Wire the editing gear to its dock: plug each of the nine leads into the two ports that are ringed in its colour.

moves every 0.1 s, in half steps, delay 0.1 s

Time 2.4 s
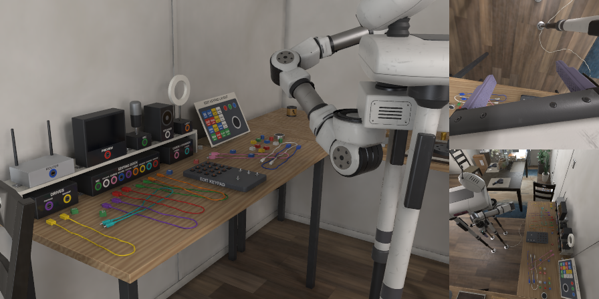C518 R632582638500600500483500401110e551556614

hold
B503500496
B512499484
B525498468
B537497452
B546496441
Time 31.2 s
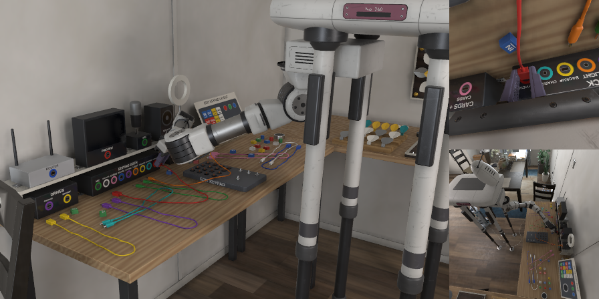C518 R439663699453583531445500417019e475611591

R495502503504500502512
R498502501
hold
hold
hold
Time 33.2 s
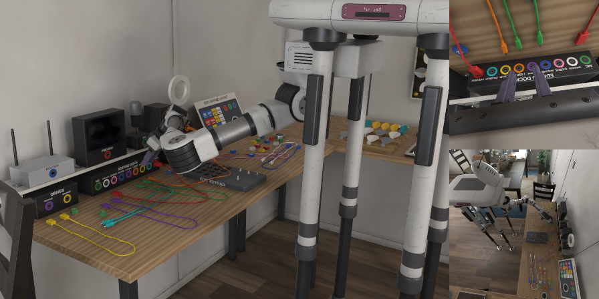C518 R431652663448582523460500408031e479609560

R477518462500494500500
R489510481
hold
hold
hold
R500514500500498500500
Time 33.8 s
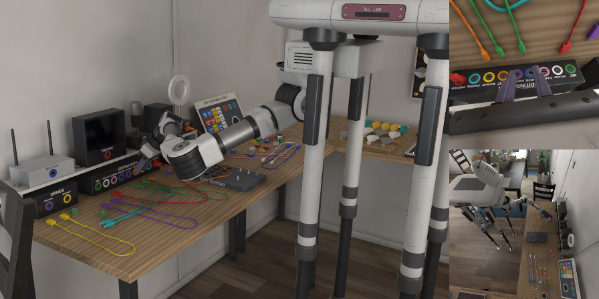C518 R428655657447582522462500407031e481610557

R500528500e502506503
R502542499500498500500
R501546497500496500500
R501548497
R500540500
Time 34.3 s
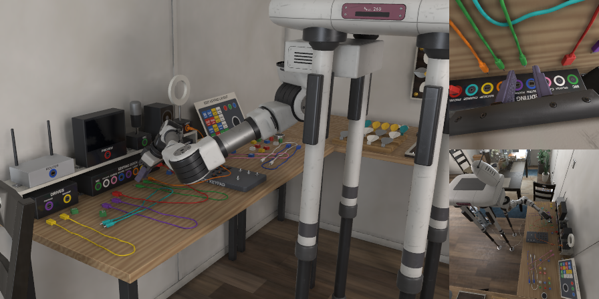C518 R428666657447582520465500406031e483615558

R501532502
R500526500
R500514500
hold
R500504500500500500469
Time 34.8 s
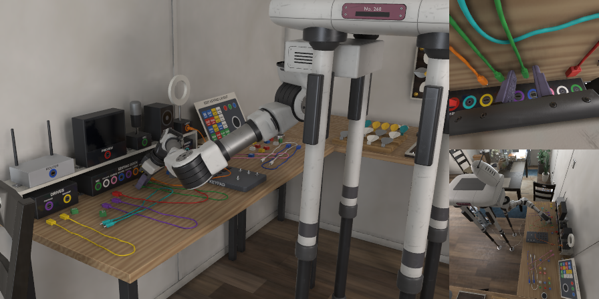C518 R428670657446582520465500406031e484617558

hold
hold
hold
hold
hold
hold
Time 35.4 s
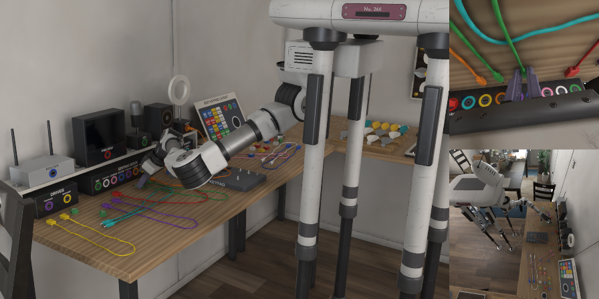C518 R428670657446582520465500406011e484617558

hold
R502488503e493486500
R503468505
R510440508500504500500
R522424514499506498500
R538420525499512498500e481464503
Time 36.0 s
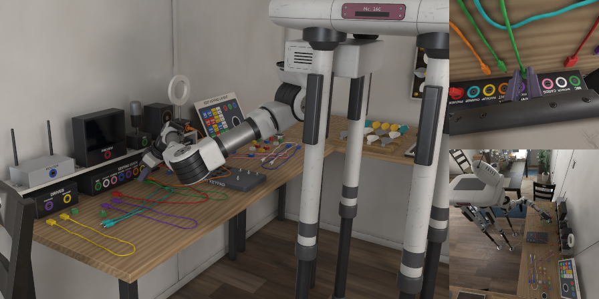C518 R430659659447582521463500407011e481612558

R552424535500514500500e479464509
R556426544500516500500
R554426548500516500500
R547428555500516500500
R540434560500514500500e473464547
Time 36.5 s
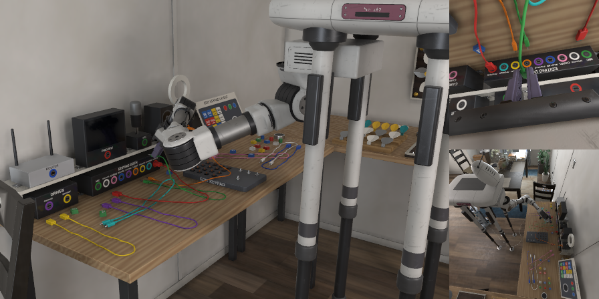C518 R443640670451582528451500413011e476604564

R519452564500512500500
R496474565500508500500
R475502555500506500500
R463520539
R466526525
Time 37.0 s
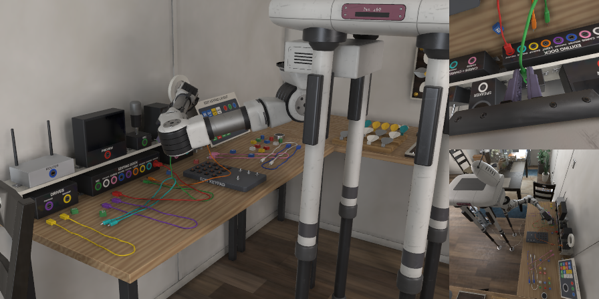C518 R441636685453582531445500417011e472600577

R473522518e499502513
R485512510
hold
hold
hold
hold
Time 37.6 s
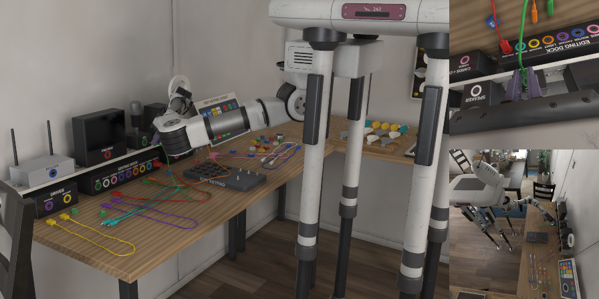C518 R438638687453582532445500417011e471600579

R490504507
R482506512
R480504513
R482502512
R483500511
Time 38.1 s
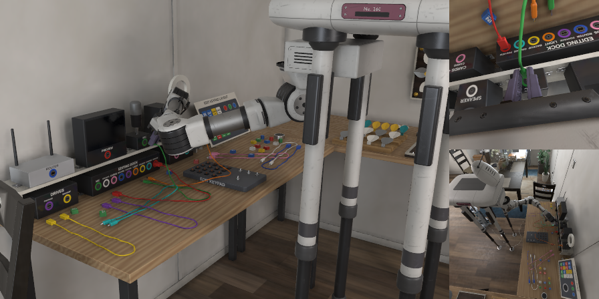C518 R434639689453582531445500417011e471600581

R483500511501498502500
R480500513
R477502516501500502500
R477502516502502503500
R475504517
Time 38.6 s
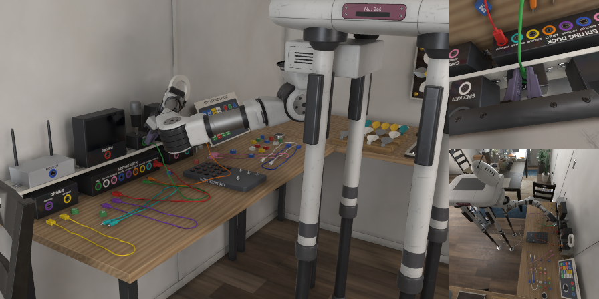C518 R431638691453582531445500417011e471600584

R477502516
R477502516
R477502516
R477502516506500506500
R478502514
R487502509505500504500e499496498
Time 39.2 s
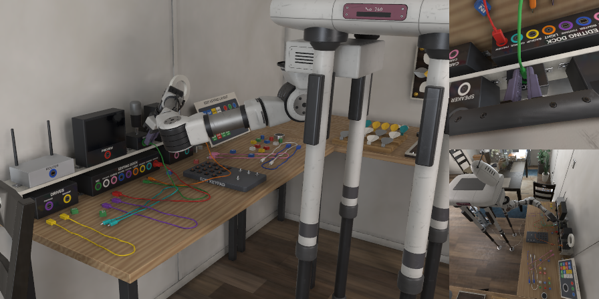C518 R431639692453583530445500416011e471600585

R497500502504500502512
hold
R498500504
R498500504
hold
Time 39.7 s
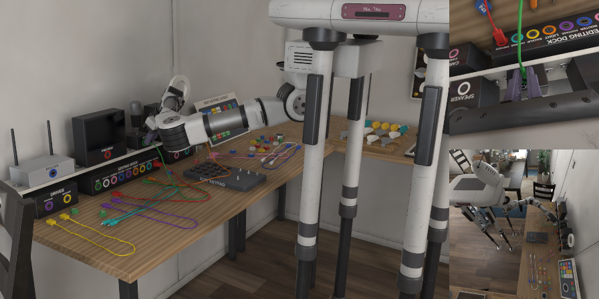C518 R430639692453583531445501416017e470600585

hold
R501498497
R509486492
R518470488
R528450481
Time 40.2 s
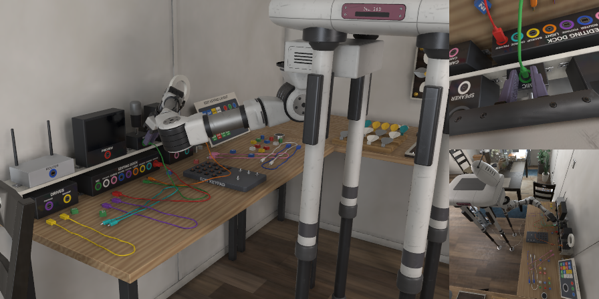C518 R432637691453582532445501416023e471599583

R532442472500500500505
R523456444e502480448
R507480416500498500510e511492423
R485506395499496498500e522506403
R468524387499496498500e533520401
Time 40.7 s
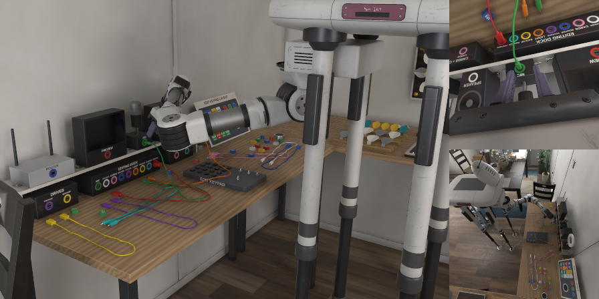C518 R436627677452582532446501416033e473597567

R454526384500496500500e540520401
R448520386500494500500e543514406
R446524387e545514417
R448538390500496500500e548518425
R451558398500496500500
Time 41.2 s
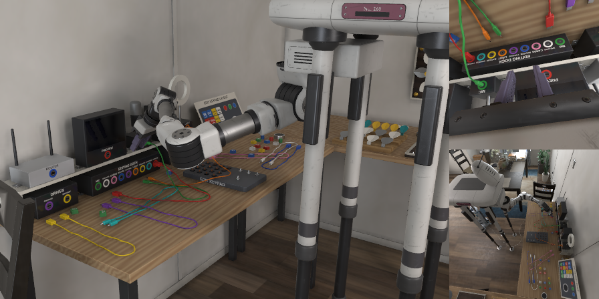C518 R424634647451582529449501414033e484601544

R458572408500496500500
R468576423498496501500
R473570438498496501500e534526472
R482552459
R488536472
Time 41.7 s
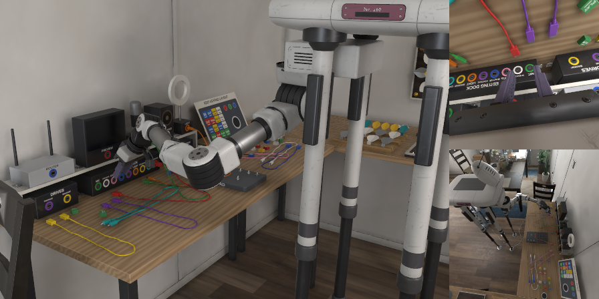C518 R415652627450582527452500412033e494609535

R496518486
hold
hold
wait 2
R500514500500498500500
R502528499
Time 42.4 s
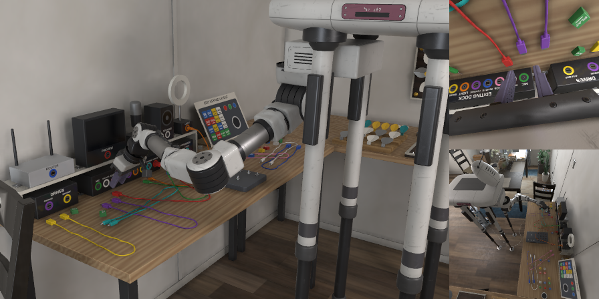C518 R414656624450582527452500412033e495611534

R502542499500496500500
R502548499500496500500
R502548499
R499540498500498500500e505514504
R500532500
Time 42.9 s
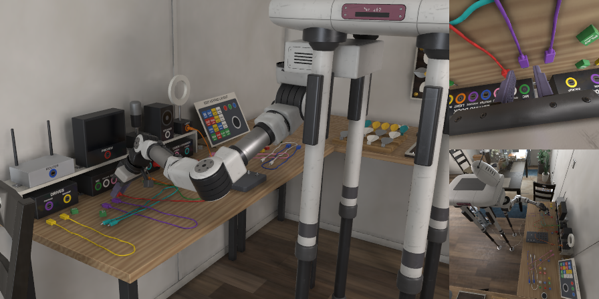C518 R414666624449582526454500411033e498617536

R500524500
R502516499
hold
hold
R500504500501500497467
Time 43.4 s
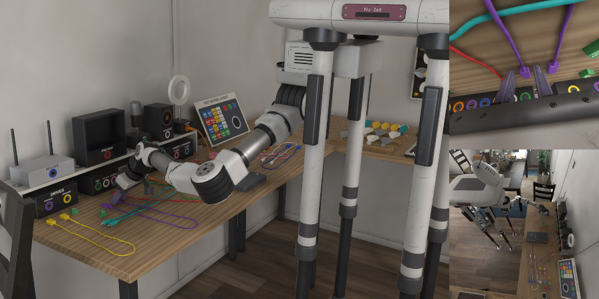C518 R414670624449582526455500411033e498618536

hold
hold
hold
R502504499500500500500
R503504505
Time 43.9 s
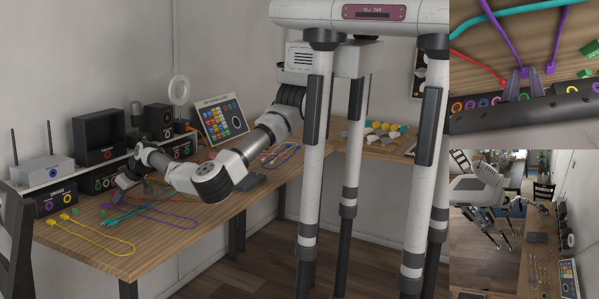C518 R414670623449582526455500411016e498618536

hold
hold
R502486503
R503464505
R509438513500502500500
R519424528500504500500e478464500
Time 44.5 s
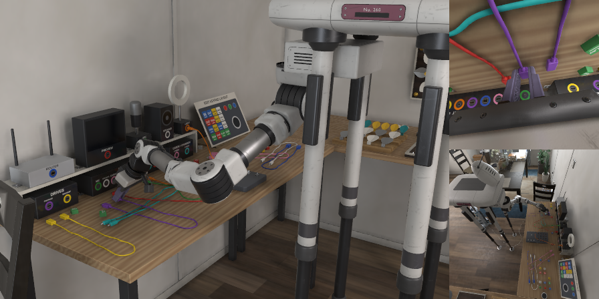C518 R415665624449582526455500411016e497615535

R531424547500506500500e472464509
R541432562500508500500e469470518
R553454575500508500500e470486530
R556474583500508500500e469498540
R557502585500508500500e473512547
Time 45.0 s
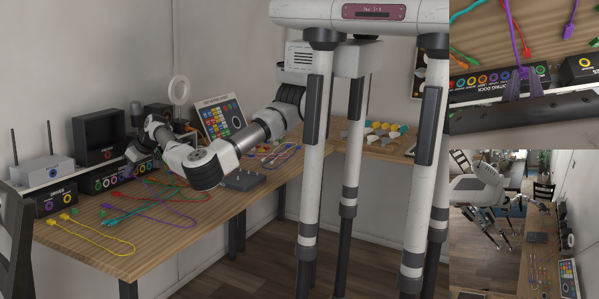C518 R425649639451582529449500414016e490610541

R550524582500508500500e477520549
R528540575500506500500e479522552
R504544567500504500500e481522554
R479542552e482514548
R468538538500502500500
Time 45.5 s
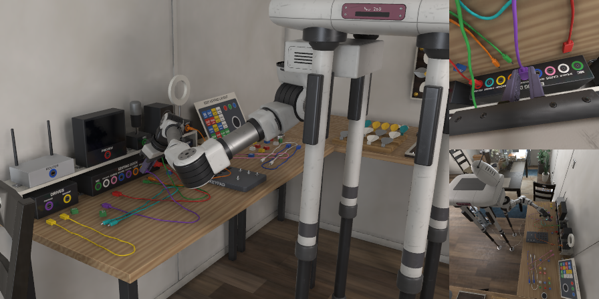C518 R431657660452582531445500416016e484614554

R466530528
R473522521
R485512510
R494504502
hold
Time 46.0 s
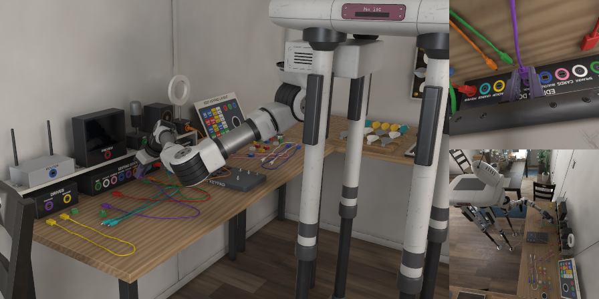C518 R425662664453582532445500417016e482616560

hold
hold
hold
R488502508
R476504514
R474504515
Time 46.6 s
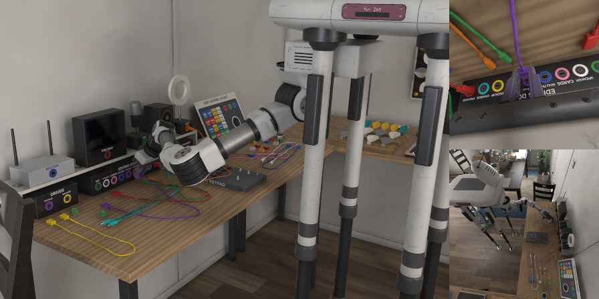C518 R422663666453582531445500417016e481615562

R479500512
R482500512
R478500514501500502500
R475500517502500503500e492494517
R470500520503500505500e492494517
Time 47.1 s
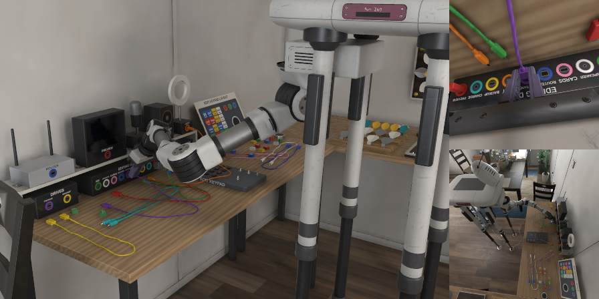C518 R419663668453583531445500417016e480614566

R475500517e496498512
Re498502508
R477500516507500507500
hold
hold
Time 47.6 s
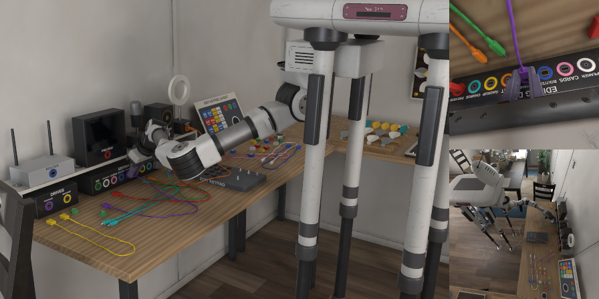C518 R418663668454583531445500417016e479614566

R487500509503500505500
R495500503502500503512
R497500502
hold
R498500504
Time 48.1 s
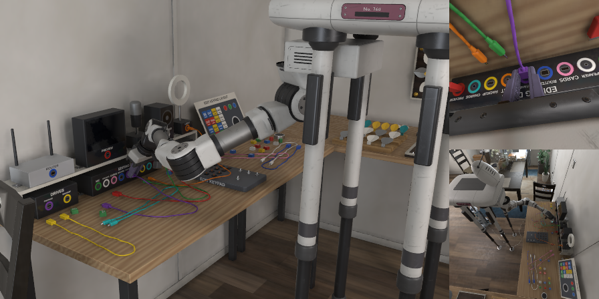C518 R418663668453583531445500417028e479614566

hold
hold
R502496496
R513486491
R525472483
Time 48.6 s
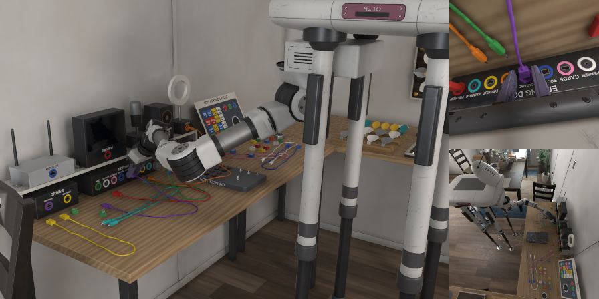C518 R420661667452582531445500417028e480614565

R537456473e504484463
R545444467e507480457
R553434464e508478454
R555426463e509474456
R557420462e507470457
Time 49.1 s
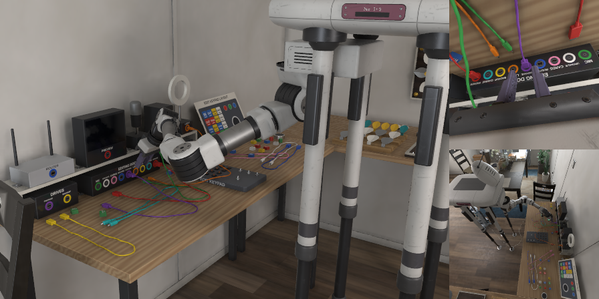C518 R433645658452582532445500417028e482610554

R553424467500498500500e505472468
R528476498499488498500e493494504
R501534533499478498500e483516550
R481572554499476498500e482532570
R475576553500478500500e488534568
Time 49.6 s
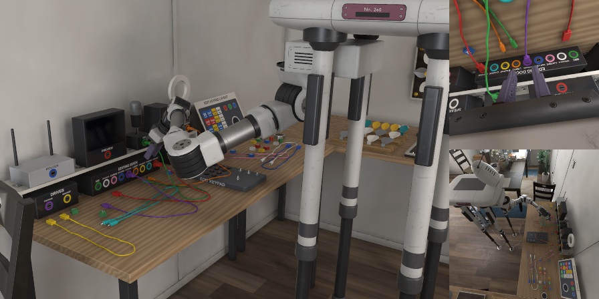C518 R436646662449582525455500411028e480610558

R479560541500484500500e493528555
R487540528500490500500e497518538
R493520514500494500500e498508518
hold
hold
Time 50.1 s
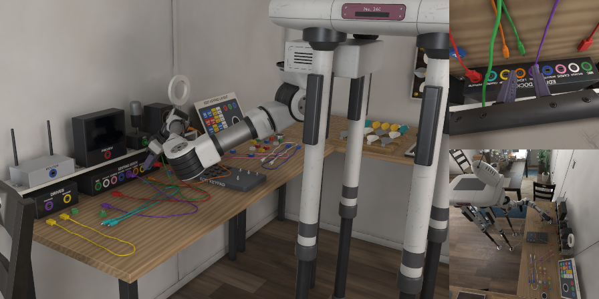C518 R433655668447582521464500407028e479614567

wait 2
R500514500
R500528500500498500497
R498542501
R498548501
R500546500e510518501
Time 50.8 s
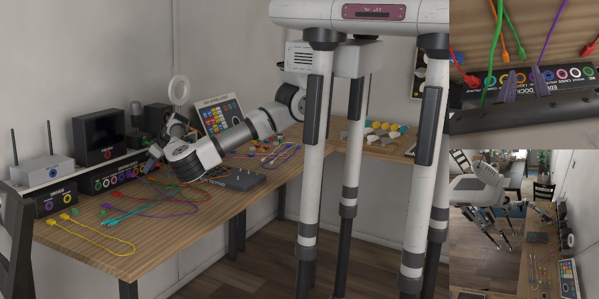C518 R432662668447582520464500407025e481618568

R500540500e507512500
R500532500e506510501
R500526500e506510501
R502516499500498500500
hold
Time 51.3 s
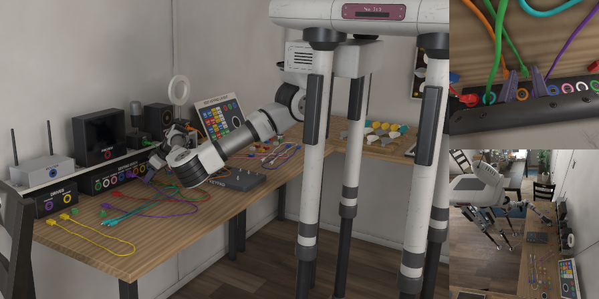C518 R432670668447582520465500406025e482620568

R503504501500500500475
hold
hold
hold
hold
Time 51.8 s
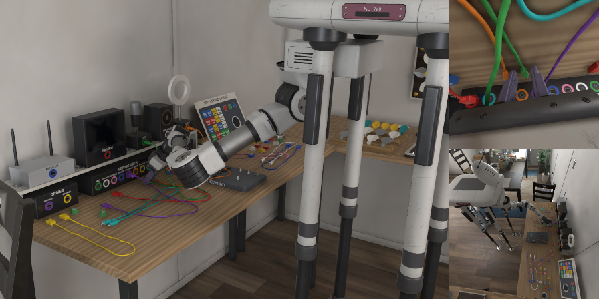C518 R432670667446582520465499406015e482620568

hold
hold
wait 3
R501484502
R501462497
R502438470502502499500e495472467
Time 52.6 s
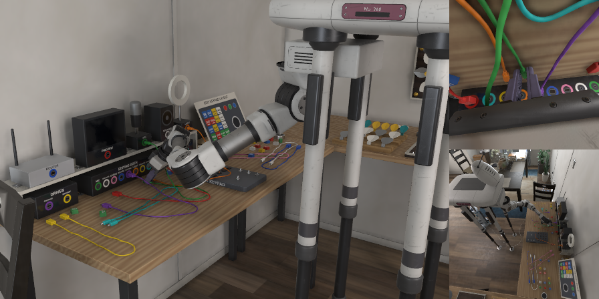C518 R433668668446582520465500406011e482619567

R508428440502506499500
R507430406500510500500
R505446386500512500500e540470387
R492464373500512500500e556470378
R474480371500514500500e564470387
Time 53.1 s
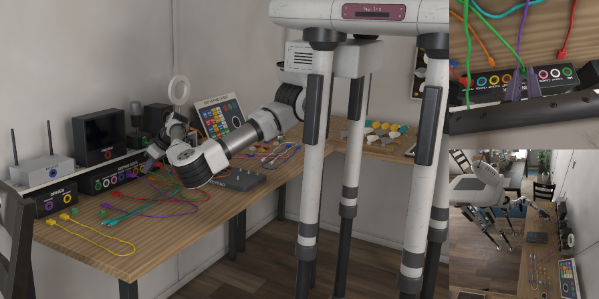C518 R434652647448582524458501409011e489612543

R446496387499516498500
R426512410499518498500
R415526456500514500500
R418536499499510503500e475494524
R431540527498506501500e462502544
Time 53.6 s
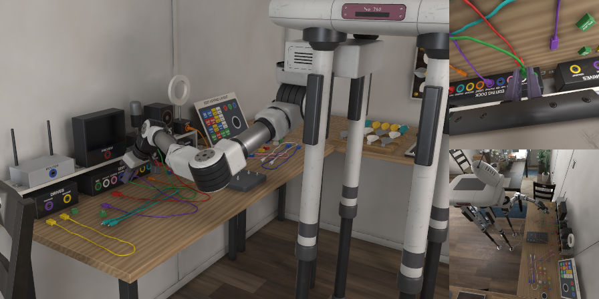C518 R418654626452582531446501416011e495608533

R445538532e466508547
R460532529e476514540
R470524523e481508529
R484514513
R494504506
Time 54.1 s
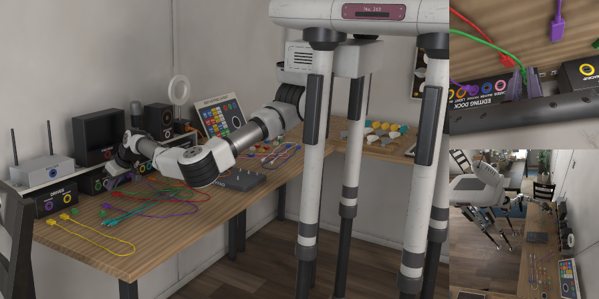C518 R406662632453582531445500416011e488609542

hold
R500500500
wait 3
R502500499
hold
hold
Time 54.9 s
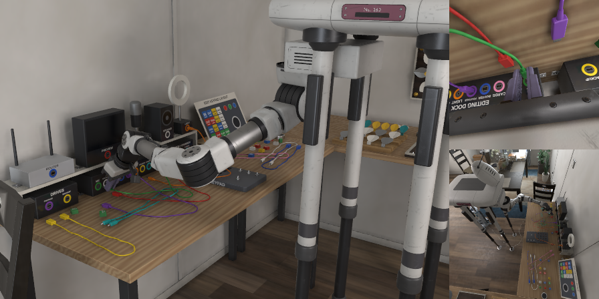C518 R406662632453582531445500416011e488609542

hold
R489504505500502500500
R479506509
R479506512
R482502512
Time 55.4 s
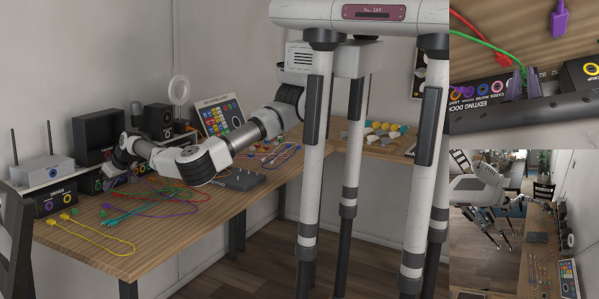C518 R403663634453582532444500417011e487609545

R483500511501500502500
R482500509
R480500513501500502500
R475502517501500502500
R477502516502500503500
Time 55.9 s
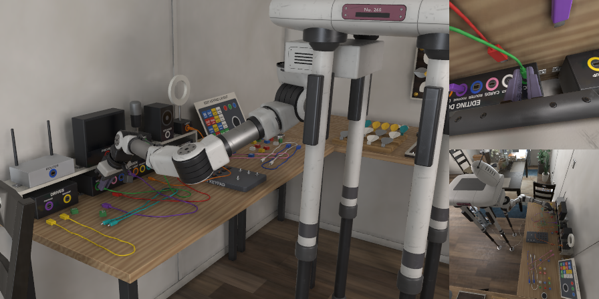C518 R398663637453582532444500417011e484609549

R477504516
R477504516
hold
hold
R488502508503500505500e498496501
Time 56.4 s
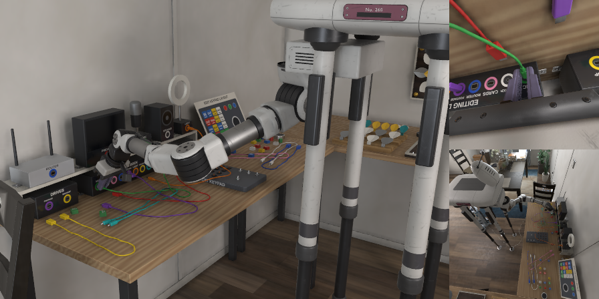C518 R398663637454583531445500417011e483609550

R497502502502500503512
R498502501
hold
hold
hold
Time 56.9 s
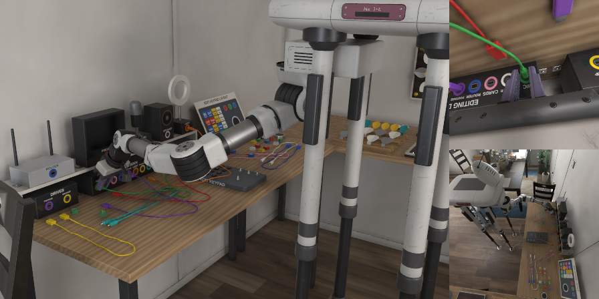C518 R398663637453582532444500417023e483608550

hold
R502498499
R508486494
R518470488
R528450481
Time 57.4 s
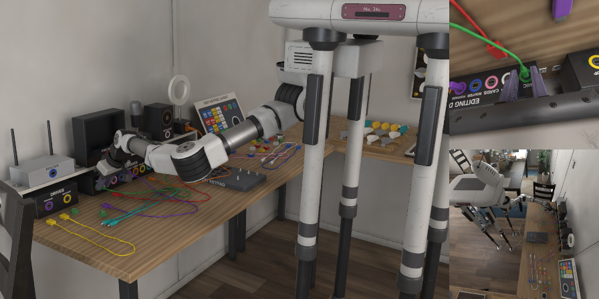C518 R400660636453582532445500417023e485608547

R535438481
R544428497e506468469
R552424521499502498504e496462483
R560428554e482466509
R562440582500502500506e472476533
